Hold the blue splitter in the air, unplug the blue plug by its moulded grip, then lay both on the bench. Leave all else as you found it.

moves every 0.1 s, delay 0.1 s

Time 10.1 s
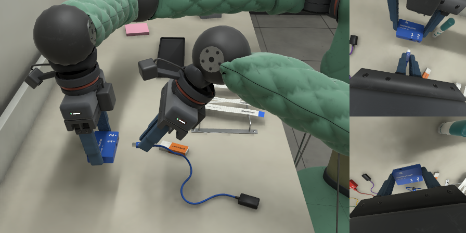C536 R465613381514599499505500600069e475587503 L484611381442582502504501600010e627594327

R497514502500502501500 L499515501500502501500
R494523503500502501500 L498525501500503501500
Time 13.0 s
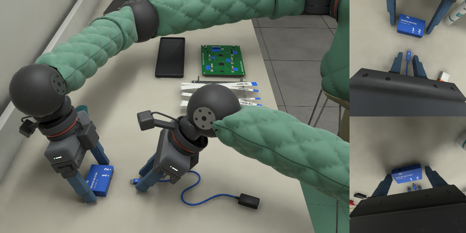C536 R461636383535594497511499599088e475602505 L482635382441581506510500599028e628608328

R502494500 L504495500
R501488500 L508489499
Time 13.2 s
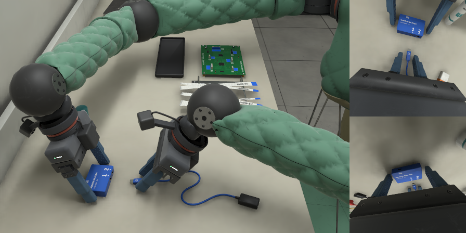C536 R461635383535594497511499599088e475602505 L482635382441581506510500599028e628608328

R502479500 L513480499
R503470500e502487490 L518471498
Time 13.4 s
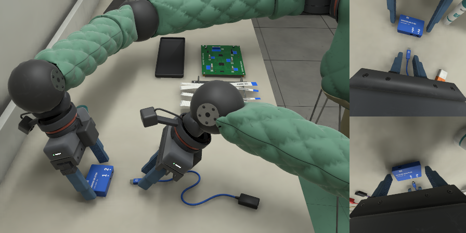C536 R461633382535594497511499599088e475601505 L484632382441581506510500599028e629607327

R504462500500500501507e502482489 L520464498500500500518
R506457500e503484488 L521458498
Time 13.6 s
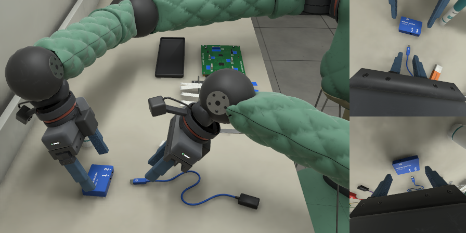C536 R461626382535594497511499599088e475598505 L488626381441581506510500599028e632604325

R508459500500500500513e503486487 L520459499500500500535
R508465499e503484488 L517465499e501495499
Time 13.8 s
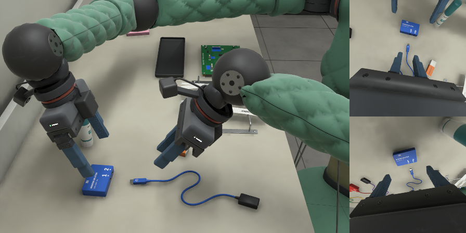C536 R463616382534594497511499599102e475594504 L492616381441581506510500600040e634599324

R506473499500500500508e503483490 L513473499501500500529e504494498
R505479499 L509478498
